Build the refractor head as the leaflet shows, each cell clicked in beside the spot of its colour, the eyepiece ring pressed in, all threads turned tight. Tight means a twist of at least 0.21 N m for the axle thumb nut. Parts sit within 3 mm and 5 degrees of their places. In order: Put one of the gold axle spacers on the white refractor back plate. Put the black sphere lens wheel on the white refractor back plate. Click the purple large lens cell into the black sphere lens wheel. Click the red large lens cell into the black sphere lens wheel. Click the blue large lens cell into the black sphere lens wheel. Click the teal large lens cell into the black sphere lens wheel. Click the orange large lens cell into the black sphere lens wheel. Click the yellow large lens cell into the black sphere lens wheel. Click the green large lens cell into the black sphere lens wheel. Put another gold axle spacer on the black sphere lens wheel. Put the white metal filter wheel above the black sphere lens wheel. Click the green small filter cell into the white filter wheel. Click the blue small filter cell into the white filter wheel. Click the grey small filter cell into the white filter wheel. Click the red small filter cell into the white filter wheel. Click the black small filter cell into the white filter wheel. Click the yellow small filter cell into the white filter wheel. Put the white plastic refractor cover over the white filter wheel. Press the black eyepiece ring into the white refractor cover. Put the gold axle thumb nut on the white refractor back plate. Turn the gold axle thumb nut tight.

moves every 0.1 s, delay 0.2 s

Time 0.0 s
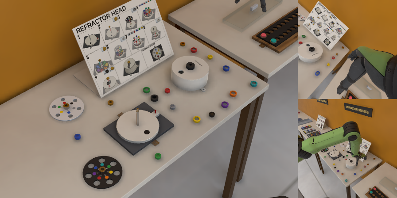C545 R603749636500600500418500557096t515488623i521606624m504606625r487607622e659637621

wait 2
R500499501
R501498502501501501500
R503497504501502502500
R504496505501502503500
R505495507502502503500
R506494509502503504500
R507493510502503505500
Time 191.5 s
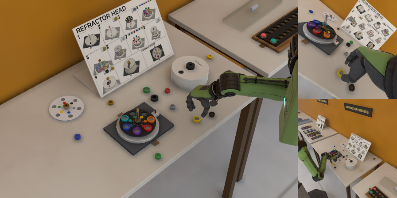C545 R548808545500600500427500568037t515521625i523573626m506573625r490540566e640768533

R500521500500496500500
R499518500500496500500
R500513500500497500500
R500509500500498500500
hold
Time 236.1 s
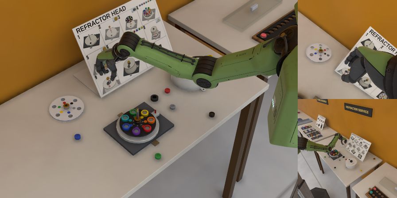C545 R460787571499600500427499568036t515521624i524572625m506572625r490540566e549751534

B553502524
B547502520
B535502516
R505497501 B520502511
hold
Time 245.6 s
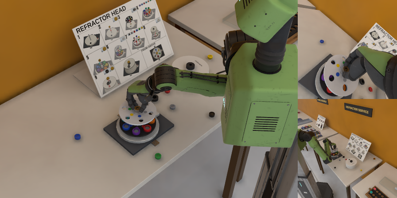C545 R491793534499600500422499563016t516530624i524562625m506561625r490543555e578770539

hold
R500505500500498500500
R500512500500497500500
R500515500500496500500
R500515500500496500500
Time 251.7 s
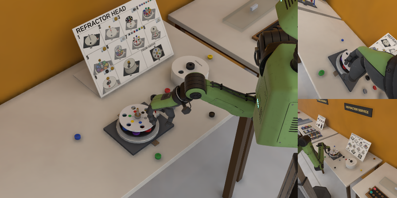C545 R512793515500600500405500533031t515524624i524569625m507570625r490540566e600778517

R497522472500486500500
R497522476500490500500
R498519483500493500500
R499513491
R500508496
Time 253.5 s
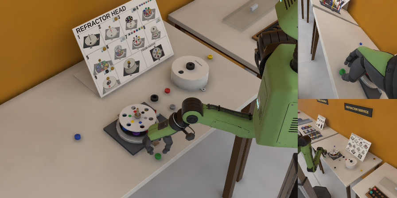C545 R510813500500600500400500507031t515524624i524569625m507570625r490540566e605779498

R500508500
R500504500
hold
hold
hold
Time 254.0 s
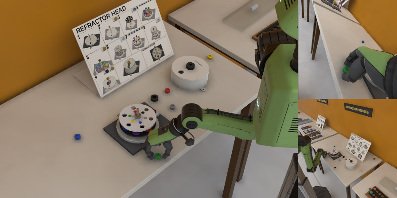C545 R510819499500600500400500507031t515524624i524569625m507570625r490540566e607779498

Rt500504500i500495500m500495500
hold
Rt500504500i500495500m500495500
Rt500504500i500495500m500495500
Ri500495500m500495500
Rt500504500i500495500m500495500
Rt500502499i499498499m500499499
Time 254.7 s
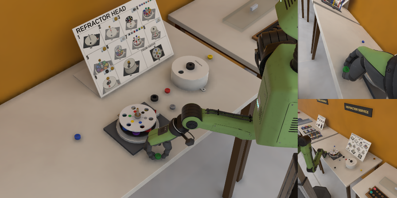C545 R510819499500600500400500507021t515528624i524564625m507564625r490540566e607779498

Rt500509497i499496498m499497498r500500498
Rt501516495i498494497m499494497r500500497
Rt501517495i499493498m499493497
R500494500t501513496r500500497
R500484500r500500497
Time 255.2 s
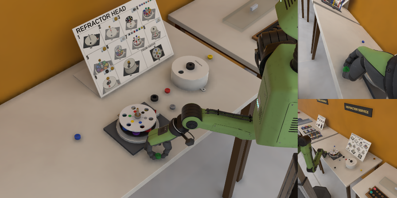C545 R510819499500600500400500507016t515530624i524561625m506561625r490540564e607779498

R499472500t501512497
R499462501500501500500r500500497
R494457507500504500500
R486458517500507500500t501514496r500501497
R477468526500512499500t501516495i498493497
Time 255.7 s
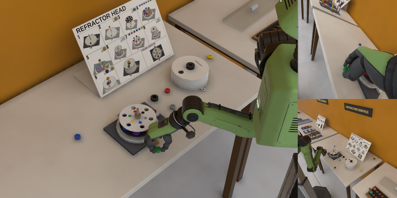C545 R510807500500600500400500507015t515531624i524560625m505561625r490540560e604780498

R470483534500515499500r500501498
R467493539500516500500r500501499
R466497541500517500500r500501499
R466500542500516500500
R466501542501515500500
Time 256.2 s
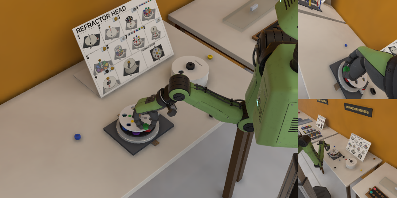C545 R497793514500600500404500529015t515531624i523561625m505561625r490542557e585779513

R470503537501512501500
R477506529501508501500
R487508518501505501500
R495508508
R499506503500500500500
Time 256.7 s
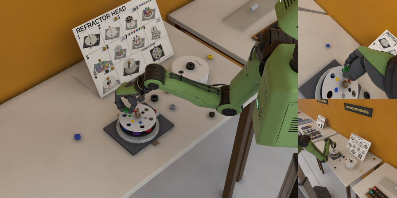C545 R481794533500600499414500551015t515531624i523561625m505561625r490542556e570773525

R500503501
hold
hold
hold
hold
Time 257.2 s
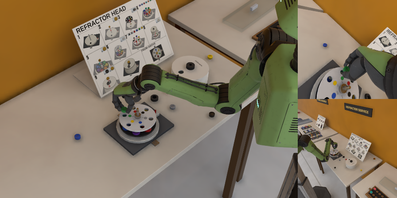C545 R479798536500600500416500553015t515531624i523561625m505561625r490542556e570773526

R501505498500498500500
R501510498
R500510498500498500500
R500507499
R500505500
R500504500
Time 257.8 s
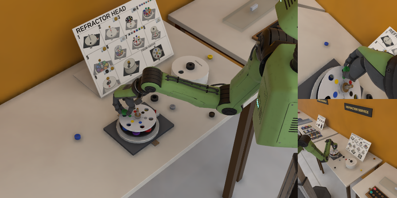C545 R479801536500600500414500551015t515531624i523561625m505561625r490542556e571774525

R500503500500499500500
R500502500
R500501501500500500500
R501501502500501500500
R501500505500502500500
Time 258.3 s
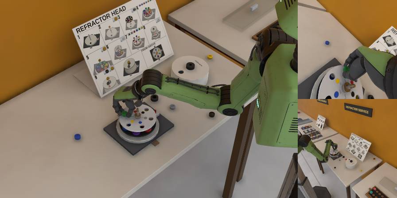C545 R479803536500600500414500550015t515531624i523561625m505561625r490542556e572774525

R502500508500503500500
R504500510500504500500t500515495i499492498m501493497r500501500
R506501511500505500500
R507500511500505500500
R509500511500506500500
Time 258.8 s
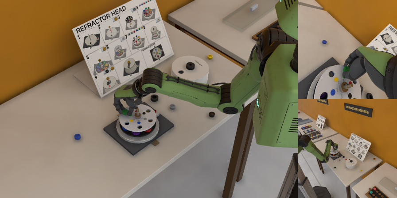C545 R480803539500600500416500554015t515531624i523561625m506561625r490543556e572773527

R511500510500506500500
R511500509500505500500
R511500507500504500500
R511500505500504500500
R510500503
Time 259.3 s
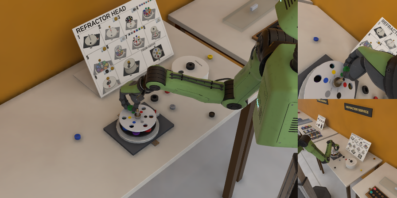C545 R484803544500600500422500562015t515531624i524561625m507562625r490543556e576772531

R509501502500502499500
R506500502
R503500501500501500500
R502500500
hold
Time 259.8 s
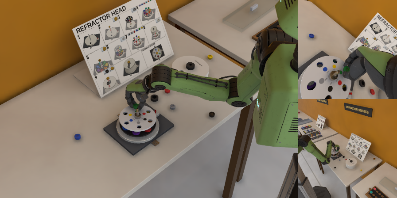C545 R490803546500600500425500567015t515531624i524561625m507562625r490543556e580772533

hold
hold
Rt501512497i499493498
R500499500t500505499i500497499m500497499
Rt500499500i500501500m500501500
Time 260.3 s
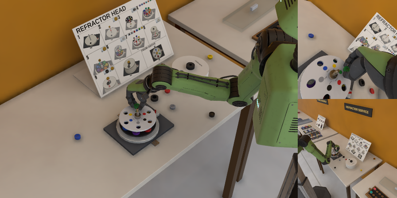C545 R490803546500600500426500567015t514531624i524561625m507562625r490543556e581772534

R500498500t500499500i500502500m500502500
R500497500t500498500i499504500m500503500
R500495500500501501500t500498500
R500493501500502500500
R500493502500502500500t501500500i500502500m500501500r500498504
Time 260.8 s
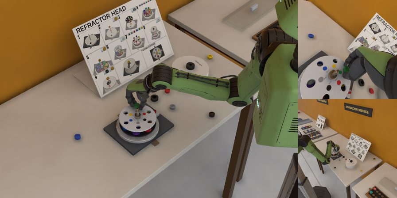C545 R490802546500600500426500567020t514529624i524563625m507564625r490543556e581772534

R499496502t501500500m500501500r500499505
R500499501500501500500r500499505
Rt500499500i500501500r500499505
Rr500499504
Rt500503500i500496500m499496500r500499504
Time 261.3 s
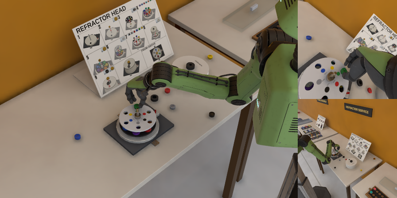C545 R490799547500600500428500569023t515528624i523566625m507566625r490542561e580771535

Rm499495500
Rt500504500i500495500m500495500
Rt500503500i500495500m500495500
Rt500503500i500495500m500495500
Rt500503500i500495500m500495500
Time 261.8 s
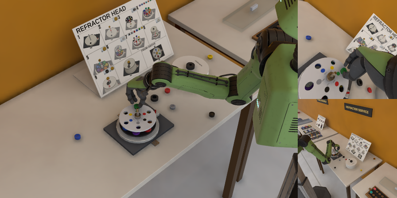C545 R490799547500600500428500569016t515530624i523562625m506562625r490541566e580771535

Rt500503500i500495500m500495500
Rt500503500i500495500m500495500
Rt500503500i500494500m500495500
Rt500504501
hold
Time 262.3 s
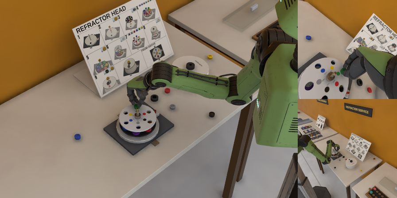C545 R490799547500600500428500569004t515535624i524555626m506554625r490541566e580771535

R500502500t500505500
R500504500500499500500t500503499i500499499m500499499
R500506499t500508497i499496498m500496498r500500499
R500509500500498500500t501513495i498494497m499494497r500500497
R500512501t502517493i498492497m499492496
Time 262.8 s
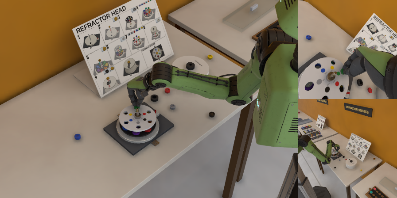C545 R490800547500600500427500569000t515540625i524550626m506551625r490541566e580771535

R501514502500499499500r500500497
R501514503r500500497
hold
Rr500500497
hold
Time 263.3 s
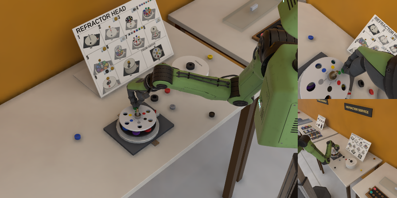C545 R490801546498600500426498567000t515543623i524549625m506549624r490541562e580772534

R501512503t502514495i498494497m499494497r500500498
R497506501t502506497i499500499m500500498r500500501
R490499498500499498500t501492501i500512501m500512501r500500504
R477496492500494499500t501482501i501516501m501517501r500499506
R464494485500489500500t500481502i501517501m500513501r500500506
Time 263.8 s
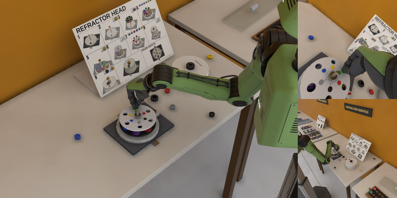C545 R489801546499600500426499567000t514543623i524549625m506550624r490541559e580772534

R457494480500487500500t500487501i500512500m500511500
R454497479500486500500t500495500
R453499478500486501500
R453500478500487501500
R453500479500488500500
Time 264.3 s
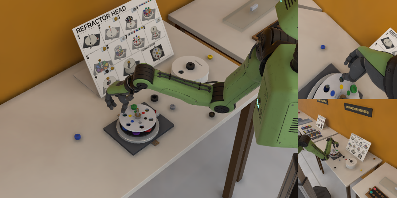C545 R470799538501600500414501551030t515524624i524569625m506569625r490540566e562771524

R453501479500488500500
R453505478500489501500
R457510480500490501500
R470516486500493501500
R484519493500497501500
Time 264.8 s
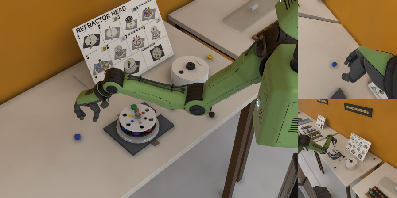C545 R444800526501600500405501530031t515524624i524570625m506570625r490541566e540762514

R494516497500499501500
R498509500
R500505500
R501503500
hold
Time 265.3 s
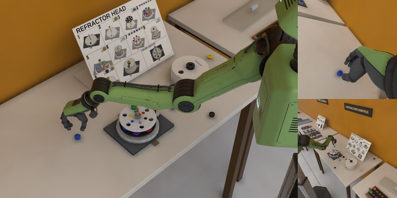C545 R435807522500600500403500523031t515524624i524570625m506570625r490541566e532755510

hold
R500500500500500500500
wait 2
R500509499
R500517498500499500500
R500520498
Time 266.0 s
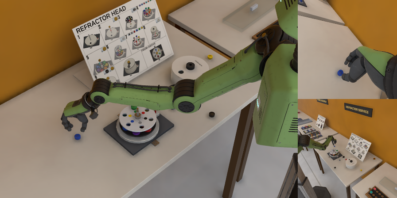C545 R435808522500600500403500523031t515524624i524570625m506570625r490541566e532756510

R500518499
R500513500
R500508500
hold
hold
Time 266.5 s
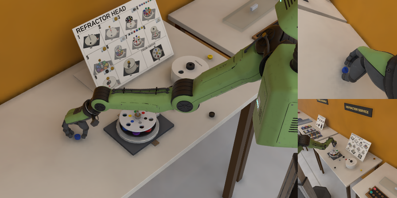C545 R435817521500600500403500522031t515524624i524570625m506570625r490541566e531754510

hold
hold
Rt500505500i500495500m500496500
hold
Rt500505500i500495500m500496500
Rt500504500i500495500m500496500
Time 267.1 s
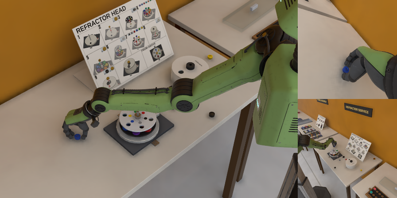C545 R435818521500600500403500522030t515525624i524569625m506569625r490541566e531754510

Rt500503500i500495500m500496500
Rt500503500i500495500m500496500
Rt500499500i499500500m500496500
Rt500501500i499498500m501500500
Rt501508498i499495499m500498499r500500499
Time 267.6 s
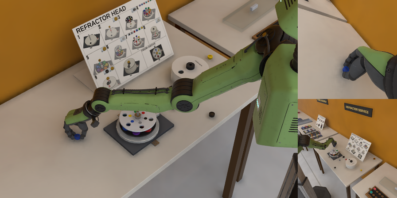C545 R435818521500600500403500522018t515529625i524562626m506563625r490541566e531754510

Rt501515496i499492498m500496498r500500497
R500496500t501513496
R500487500t501513497m499494498r500500497
R500477499i499492497r500500497
R500467498r500500497
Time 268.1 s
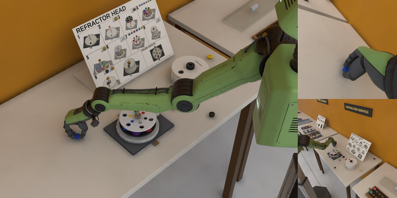C545 R435817521500600500403500522016t515531624i524562626m507562625r490541564e531754510

R500462493500499500500t502513496r500500497
R500462484500497500500t502515496r500500497
R500469473500493500500t502517494i498491497m500494497
R499479463500490500500t502517494m500493497r500501497
R499490457500488499500
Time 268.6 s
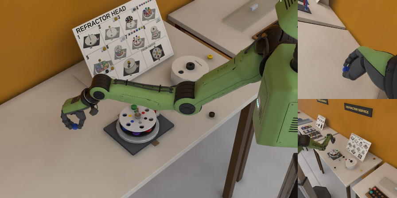C545 R435799517499600500402499519015t515531624i524561626m506562625r490541559e533756509

R499496455500487499500
R499499455500487500500i499490497r500501499
R499500456500488500500
R500500463500490500500
R500500474500493500500
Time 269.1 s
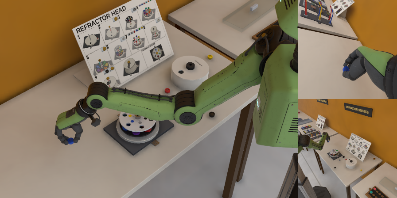C545 R435795494500600500400500496015t515532624i524561626m506562625r490542556e532756498

R500501485500496500500
hold
hold
hold
B496500498
B484500493
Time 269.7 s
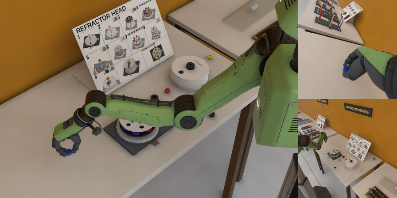C545 R435795484500600500401500487015t515532624i525561626m506562625r490542556e531755492

B468500487
B456501481
B450501478
B450501479
B457501483
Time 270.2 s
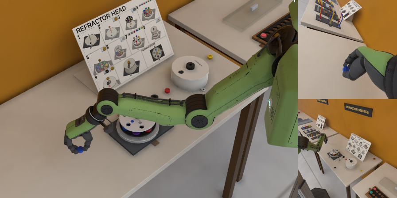C545 R447795489500600500400500490015t515532624i525561626m506562625r490542556e544755493

B470500488
B486500494
B497500489
B501500474
R499501502 B501500457
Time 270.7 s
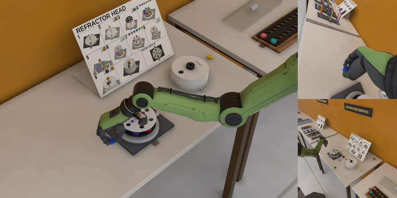C545 R471794496499600500400499496015t515532624i525561626m506562625r490542556e566755495

B500500448
B500500449
B500500460
B500500479
R498501498
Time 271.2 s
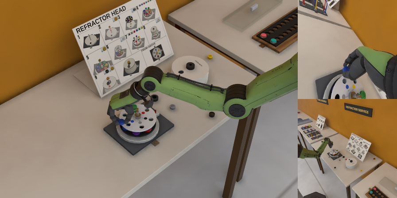C545 R479794522500600500401500511015t515532624i525561626m506562625r490542556e573755506

R499500498
hold
hold
R500500501
hold
